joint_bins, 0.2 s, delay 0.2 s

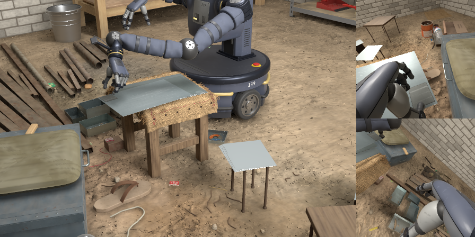R joints 101 40 -75 133 -106 101 -91, 420 -101 496, 0 0 -100, 100 0 0, 96, tips 15 -12 123, 21 106 124, 4 106 125, -13 107 122, -28 104 102. L joints 67 6 -43 51 -2 -100 119, 750 224 355, 45 1 -89, 3 -100 0, 38, tips 15 -11 113, 15 -83 114, 6 -44 74, -10 -40 66, -22 -39 60. Torso joints 74. Camera 1438 1768 1061, -49 -75 -45, -83 56 -3

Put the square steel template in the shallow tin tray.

128 128 128 128 128 128 128 255 128 128 128 128 128 128 128 128 128 128 128 128 128 128 128 127 127 128 127 128 129 129 101 128 128 128 128 128 128 128 128 128 128 128 128 128 128 128 128
